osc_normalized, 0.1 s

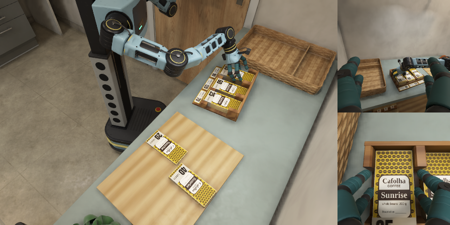R 632 -47 880, 51 -15 -84, -29 -96 0, 79, tips 19 -47 131, 19 48 131, -19 44 132, -19 -44 132. L 355 274 1227, 75 -66 -7, -65 -76 5, 112, tips 19 66 131, 19 -66 131, -19 -66 131, -19 66 131. Base. Camera 471 -986 1687, -13 60 -79, 98 22 0

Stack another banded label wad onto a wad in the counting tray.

[0.000, 0.000, 0.000, 0.000, 0.000, 0.000, -0.49, 0.000, -0.010, 0.000, 0.000, 0.007, 0.000, 0.000, 0.065, -0.003, 0.000, -0.064, -0.003, 0.000, 0.000, 0.000, 0.000, 0.000, 0.000, -1.00, 0.000, 0.000, 0.000, 0.000, 0.000, 0.000, 0.000, 0.000, 0.000, 0.000, 0.000, 0.000, 0.000, 0.000, 0.000]
